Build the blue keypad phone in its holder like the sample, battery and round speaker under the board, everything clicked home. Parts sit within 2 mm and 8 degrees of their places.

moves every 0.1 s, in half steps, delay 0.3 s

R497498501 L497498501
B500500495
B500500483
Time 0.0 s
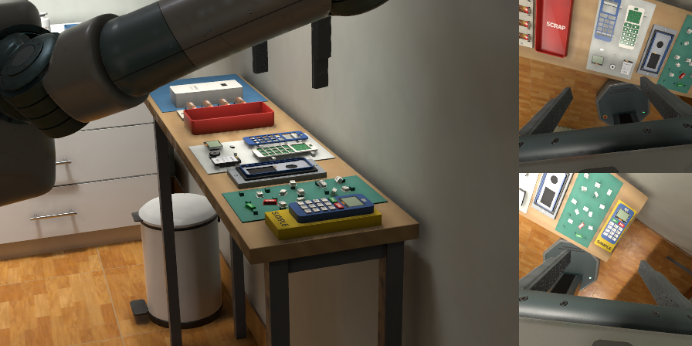C520 R507579570500600500562500422128e521525488 L469581664499600500562500421128e396527706

B500500466
B500500450
L498498495 B500500439
B500500432
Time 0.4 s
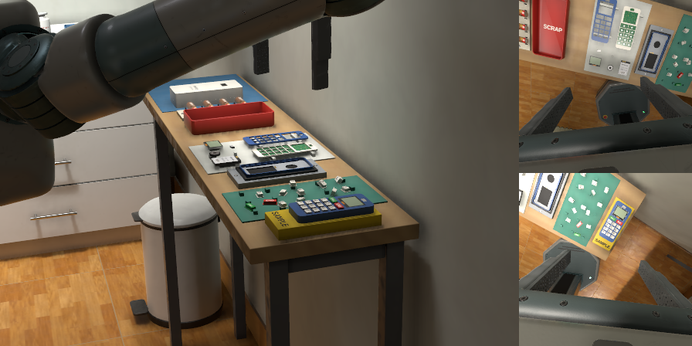C520 R507579567500600500560500420128e520525485 L472581662499600500559500419128e399527705

R496498498 B500500431
B500500435
B500500444
B500500457
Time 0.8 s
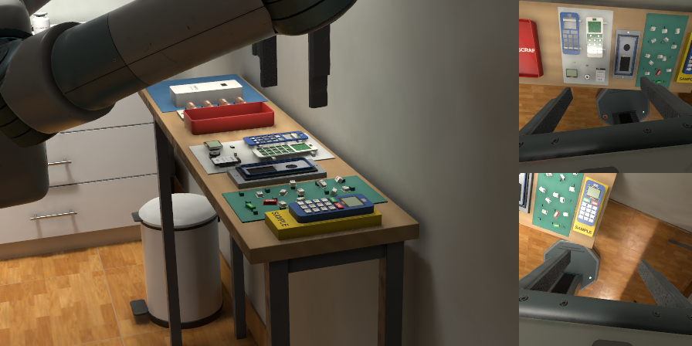C520 R507579542500600500544500410128e505525462 L490581642499600500544500410128e424527700

B500500473
hold
hold
hold
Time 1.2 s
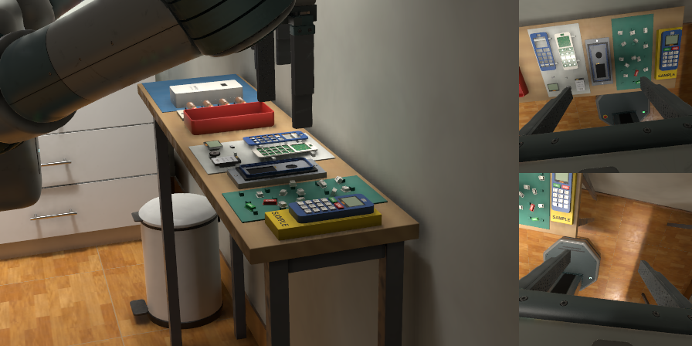C520 R503579523500600500530500405128e488525442 L501581624499600501530501404128e447527690

hold
hold
L498498499
hold
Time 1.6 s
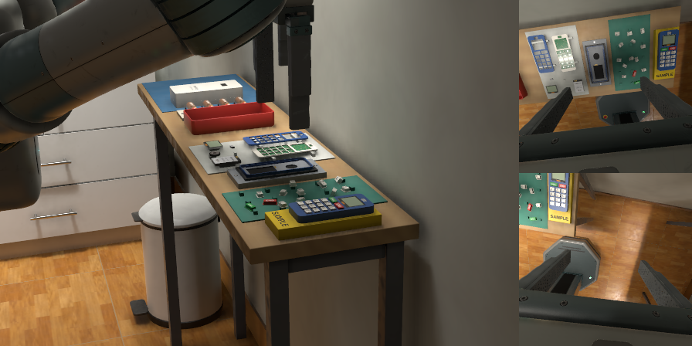C520 R502579522500600500529500404128e486525440 L501581623499600500529500404128e449527688

hold
R498498481 L490510506
R499498455 L482522514500500500460
R500498416 L468550529500500500460
R501498390 L456574541500502500460
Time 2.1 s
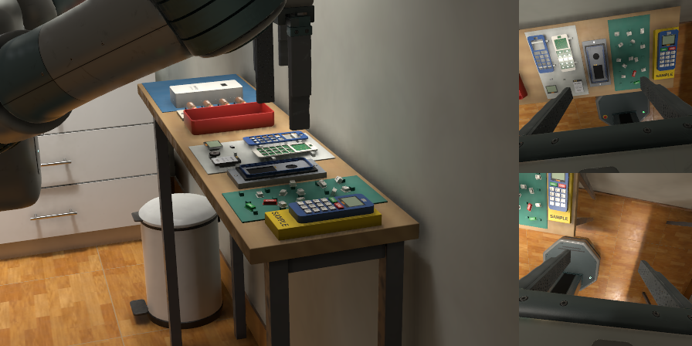C520 R502579522500600500529500404128e486525440 L502581623499600500529500404128e449527688

R501498394e446548428 L447596550500502500460
R500498420 L443610555500502500465
R499498455 L441618559e451568566
R498498481 L441622560e448570564
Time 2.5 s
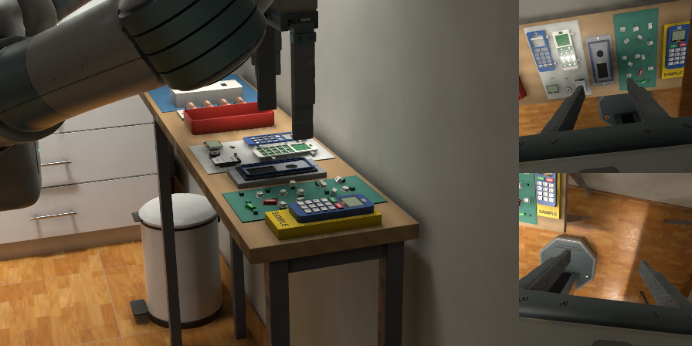C520 R503579509500600501529501404128e481531432 L497589627500600500528501404065e447531693

L439626560e444574562
L440628558e441574560
L441624554498502499500
L448614549
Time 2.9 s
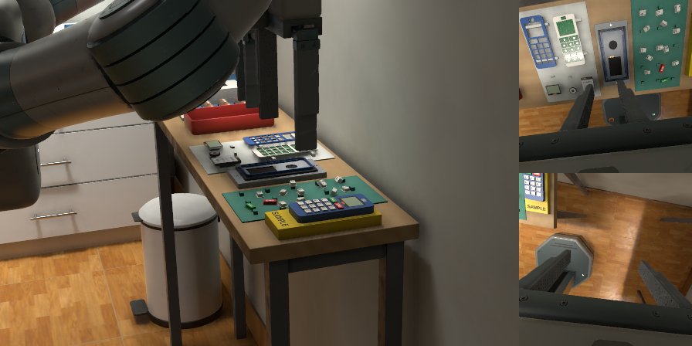C520 R503579502500600501529501404128e475535425 L489608636500600501528501404044e439542703

L458588538
L472562527
L484538515
L491522505
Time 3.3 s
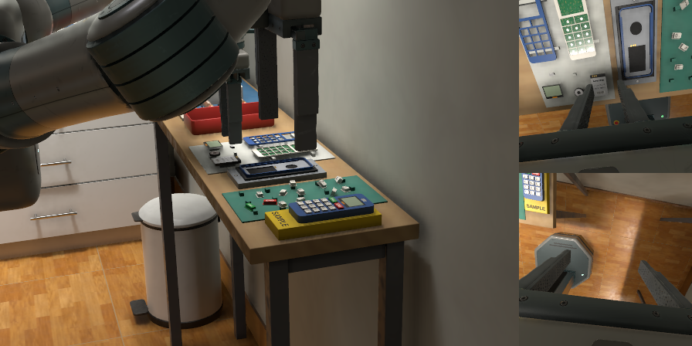C520 R503579502500600500529500404128e475535425 L480627645500600500527500404044e430553712

L496514500
L497508501
hold
hold
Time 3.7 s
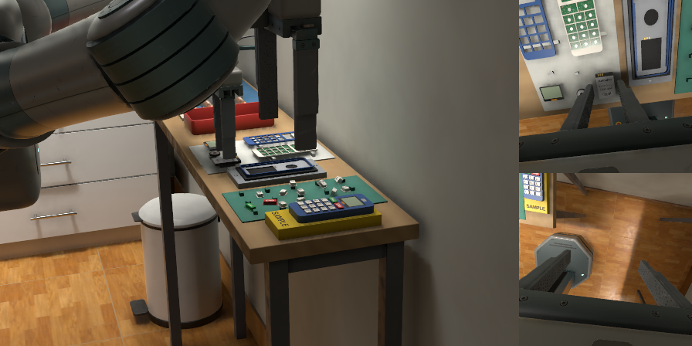C520 R503579502500600500529500404128e475535425 L478634647500600500527500404044e426558715

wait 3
R496498500
R496496500
L496498498
hold
hold
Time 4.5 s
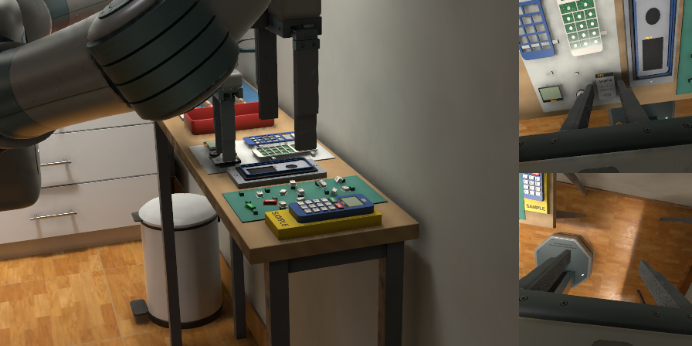C520 R503579502500600500529500404128e475535425 L478635647500600500527500404044e426559715

hold
L499500502
L500504500
L500506500
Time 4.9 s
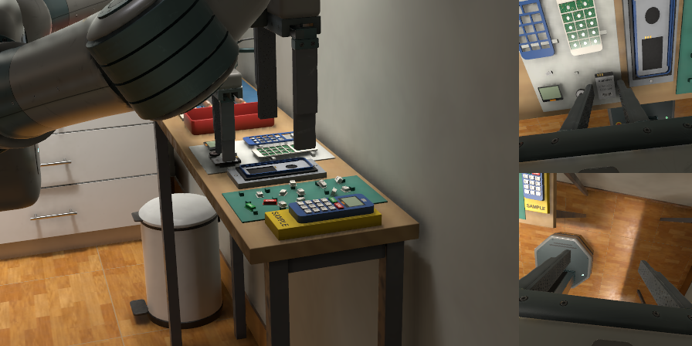C520 R503579502500600500529500404128e475535425 L477634647500600500527500404044e426559715

L500508500
L498506499
L498506499
hold
hold
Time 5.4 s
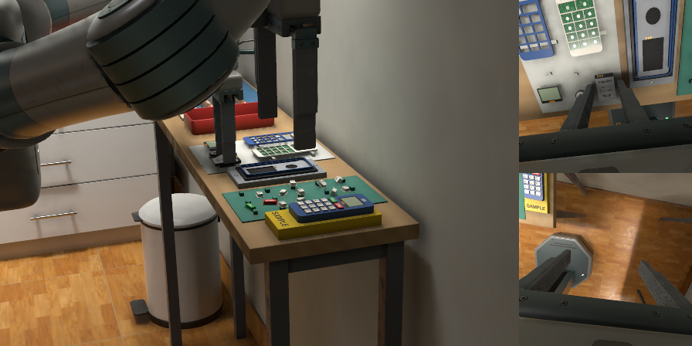C520 R503579502500600500529500404128e475535425 L478636647500600500527500404044e426560715

hold
L497498501500500500486
hold
hold
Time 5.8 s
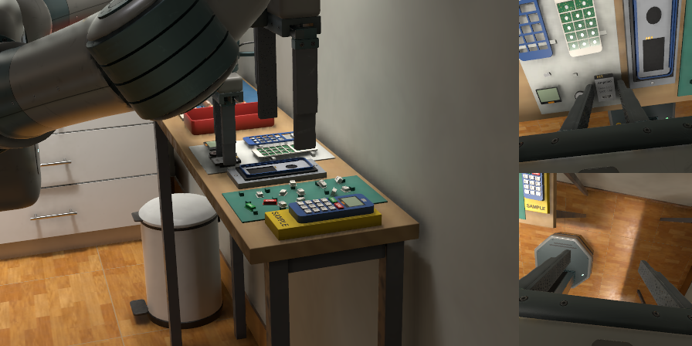C520 R503579502500600500529500404128e475535425 L478636647500600500527500404044e427560714

hold
L498496499
L498492499
L505486494
L514478484
L532474464
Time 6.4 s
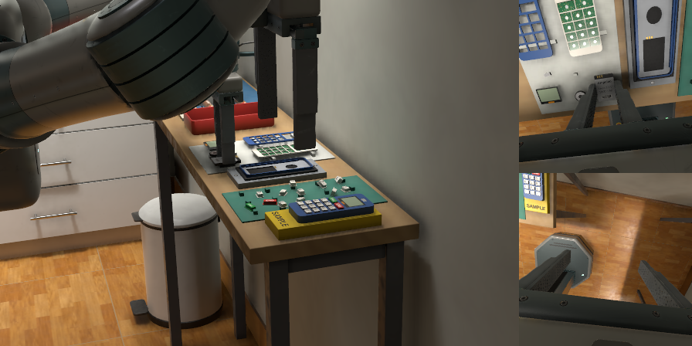C520 R503579502500600500529500404128e475535425 L478636647500600500527500404033e426560715

L554472442e574476451
L571478425
L577488417
L567500428
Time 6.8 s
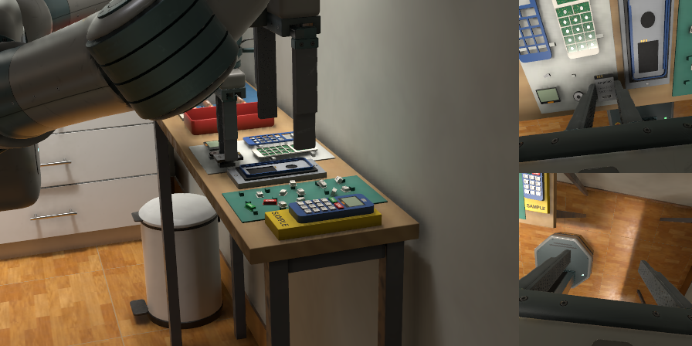C520 R503578502500600500529500404128e475535425 L480634645500600500527500404033e429559713

L548508445
L529510467501500498500
L514508484
hold
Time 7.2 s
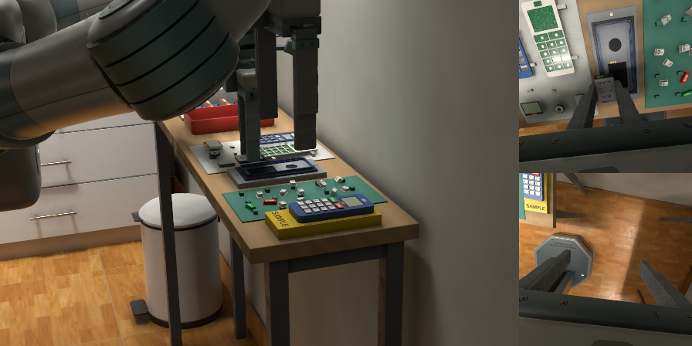C520 R503579501500600500529500404128e475535425 L491631633499600500527500404033e443556703

L500504500
hold
hold
hold
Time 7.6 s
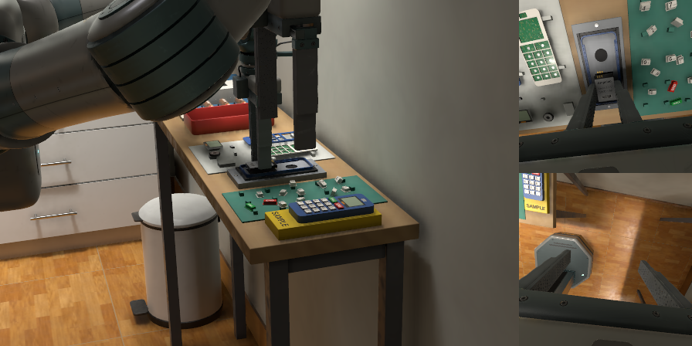C520 R503579501500600500529500404128e475535425 L495633629500600501527501404033e448557699

hold
L497502501
hold
L497504501
hold
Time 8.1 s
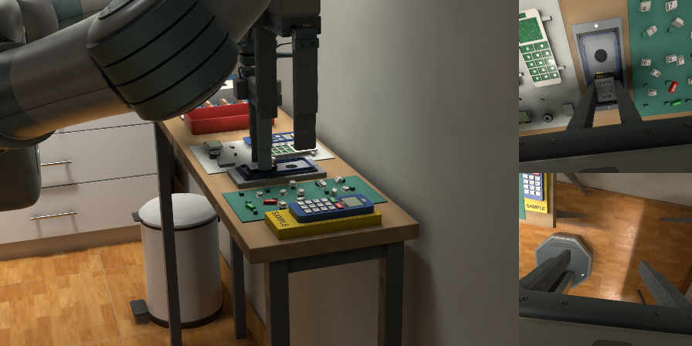C520 R503579501500600500529500404128e475535425 L495633629500600500527500404033e448557699

hold
hold
hold
L498498499500498500505
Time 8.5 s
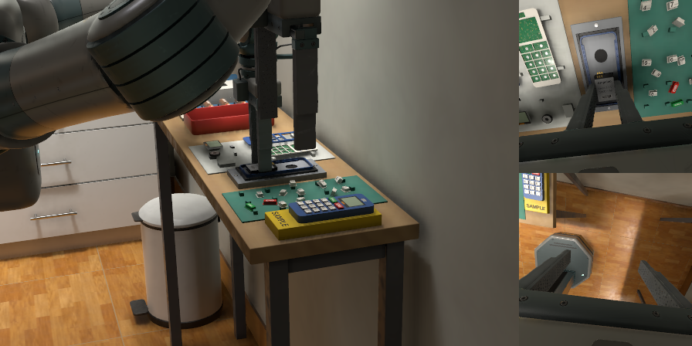C520 R503579501500600500529500404128e475535425 L495634629500600501527500404033e448558699

hold
hold
L499498502
L499496502
L499492502
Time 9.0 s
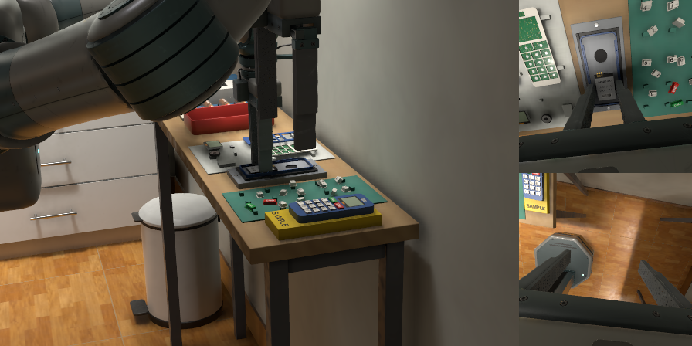C520 R503579501500600500529500404128e475535425 L495634629500600501528501404038e448558699

L497490501500502500500
hold
L497494501
hold
L497498501498500499470
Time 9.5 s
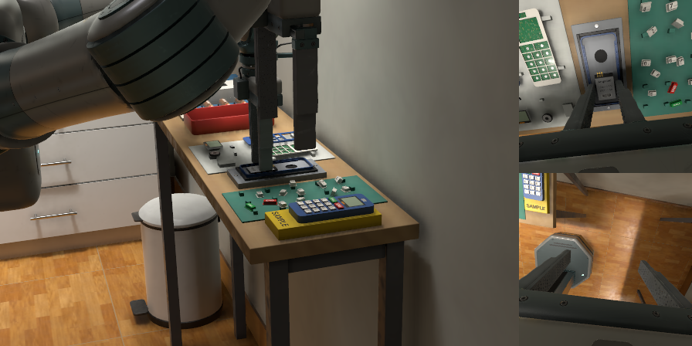C520 R503579501500600500529500404128e475535425 L495633629500600501528501404038e448557699

hold
hold
hold
hold
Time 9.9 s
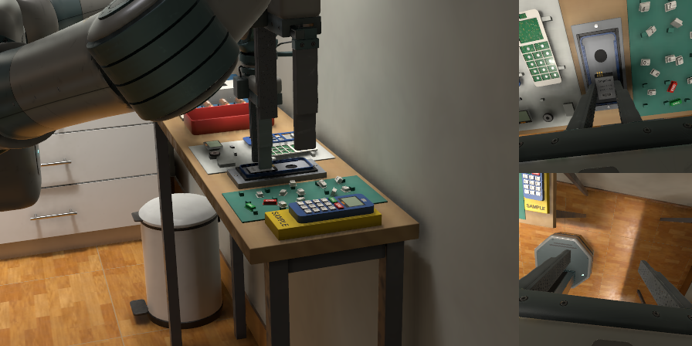C520 R503579501500600500529500404128e475535425 L495633629500600500527500404017e448557699

L499506502
L499512502
L497516501
L497516501
L498516499
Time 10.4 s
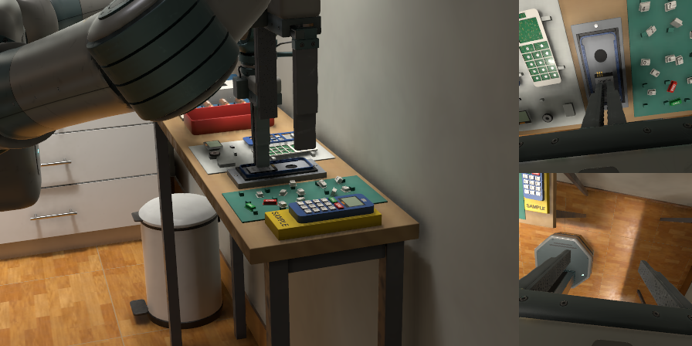C520 R503579501500600500529500404128e475535425 L495633629500600500527500404006e448557699

L498518499
L497520501
L498518499
hold
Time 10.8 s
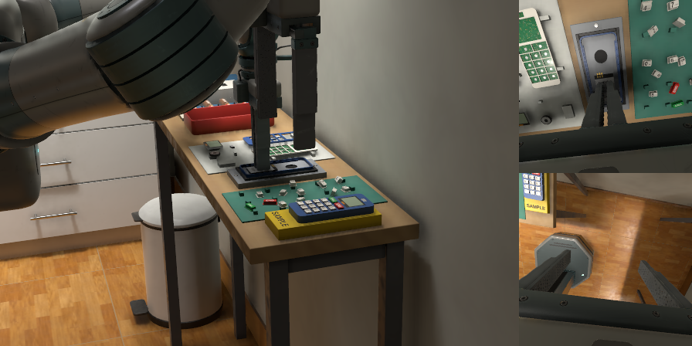C520 R503578501500600500529500404128e475535425 L495635629500600500527500404006e448559699

hold
L497508501
L497500501
L497494501
L496486503
L488482512
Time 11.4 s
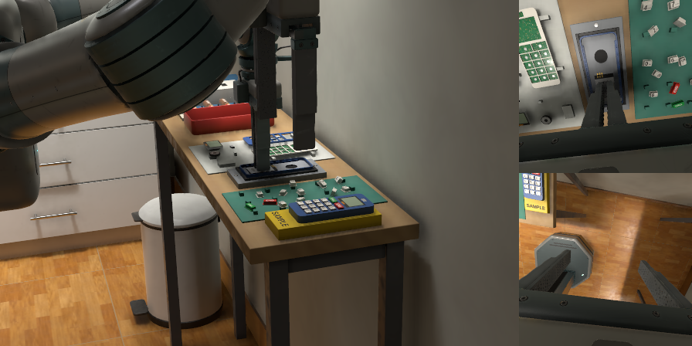C520 R503579501500600500529500404128e475535425 L495635629500600500527500404006e448559699

L476480526500500500525
L455486554e446486545
L436490580e420490562
L420496599
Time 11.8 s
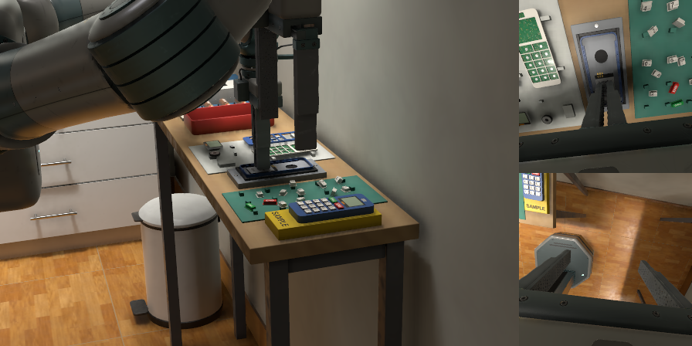C520 R503579501500600500529500404128e475535425 L495634629500600500527500404006e447558700

L414500608
L415508606
L421514598
L438516575
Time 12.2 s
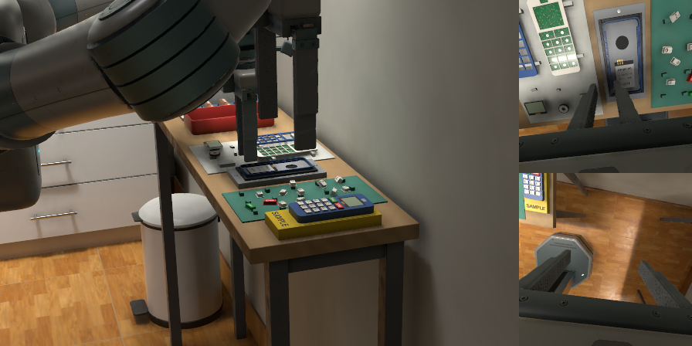C520 R503579501500600500529500404128e475535425 L487632639500600500527500404031e437557708

L456512550
L476508526
hold
hold
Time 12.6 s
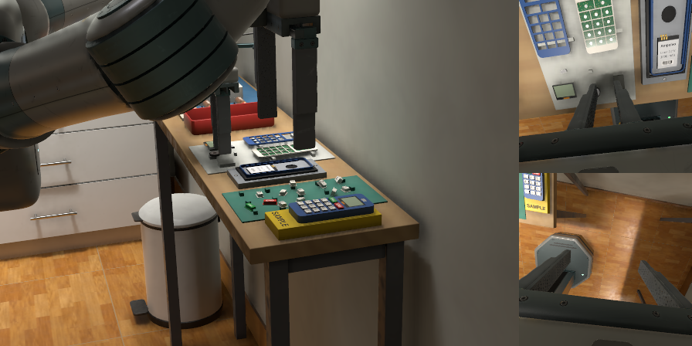C520 R503578502500600500529500404128e475535425 L475634655500600500527500404031e418559718

hold
hold
L497502501500498500500
L497506501500496500500
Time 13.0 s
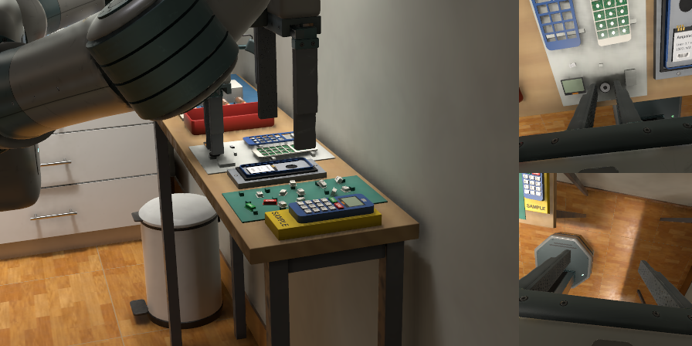C520 R503579502500600500529500404128e475535425 L472635658500600500527500404031e414560720

L497508501500494500500
L497506501
L497504501
L497502501501498498500
hold
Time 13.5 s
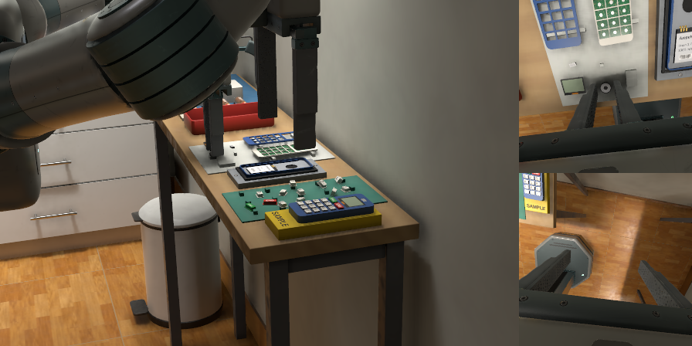C520 R503578502500600500529500404128e475535425 L472636658500600500529500404031e414561720

L498500499500500500487
L498498499500500500500
hold
hold
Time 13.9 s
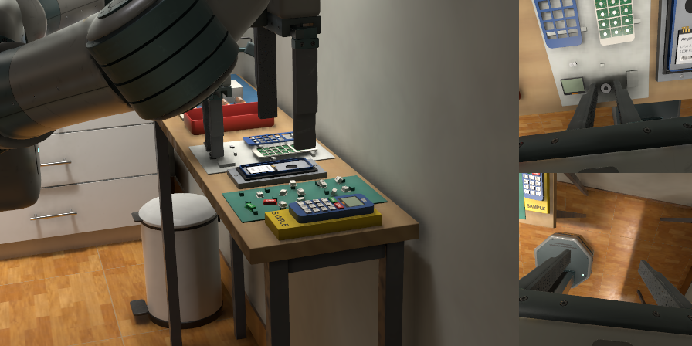C520 R503578502500600500529500404128e475535425 L472637658500600500530500405031e414561720

hold
L498494499
L501488498
L511482492
L524478482e530482488
L550474464
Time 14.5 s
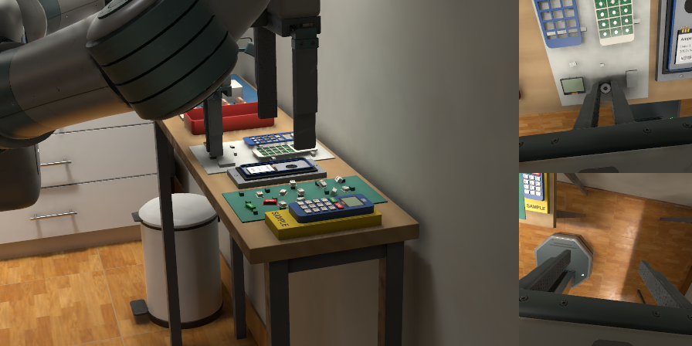C520 R503578502500600500529500404128e475535425 L472636658500600500530500405020e414561720

L576472447500502500500
L595474434
L604480425500504500500
L607490422
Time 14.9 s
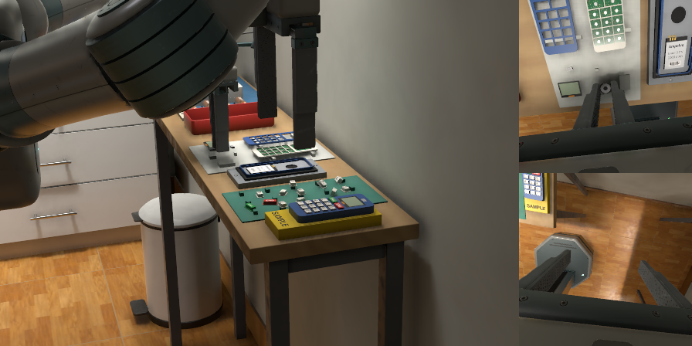C520 R503578502500600500529500404128e475535425 L476633655500600500530500405020e418559719

L607500424499504497500e607496422
L600508428
L592514435499504497500
L570516449
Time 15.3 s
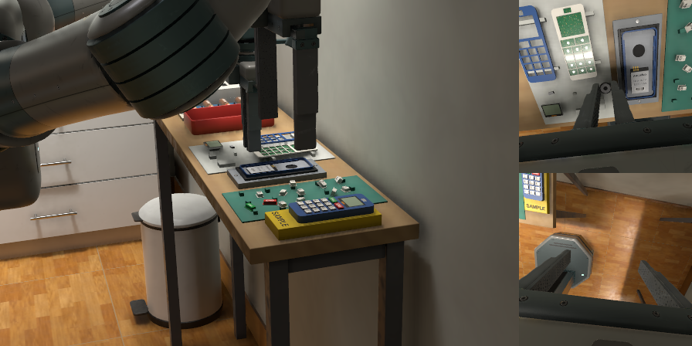C520 R503579502500600500529500404128e475535425 L493630644499600500528501404020e435557709

L547516467
L524512482
L510508494
L503506499
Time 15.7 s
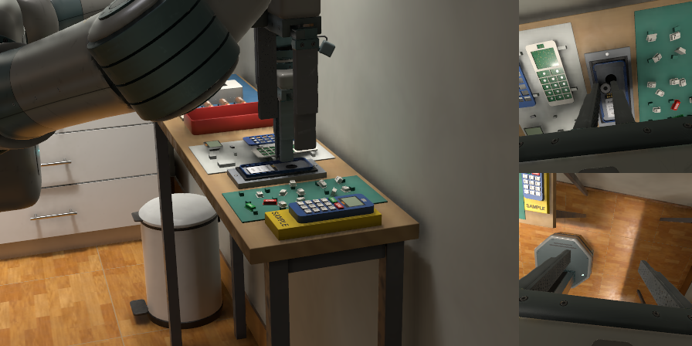C520 R503579501500600500529500404128e475535425 L507633634499600500527500404020e449557698

hold
hold
L497500501
hold
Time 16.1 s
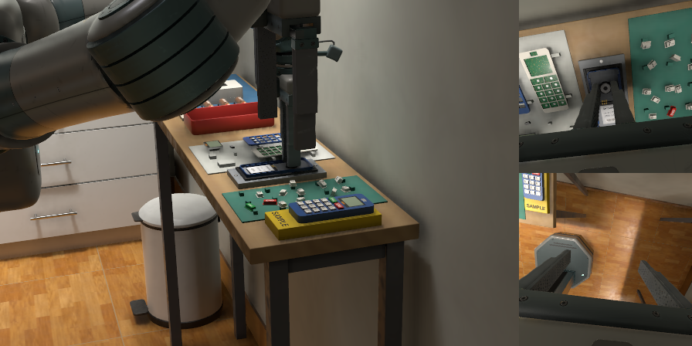C520 R503578501500600500529500404128e475535425 L509634633500600500527500404020e452558696

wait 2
L497500501
L497502501
L497504501501498498500
L497504501
hold
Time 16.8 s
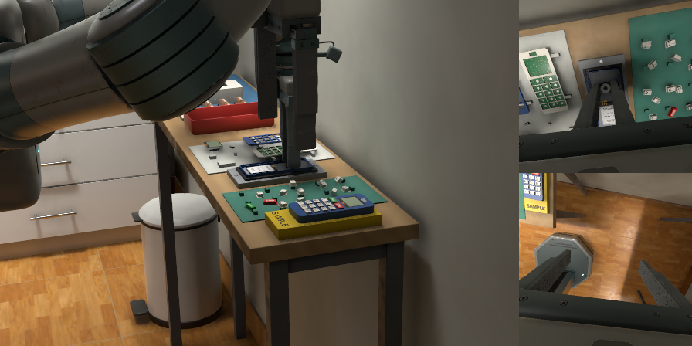C520 R503579501500600500529500404128e475535425 L509635633500600500527500404020e452559696

hold
hold
L497498501500500500506
hold
hold
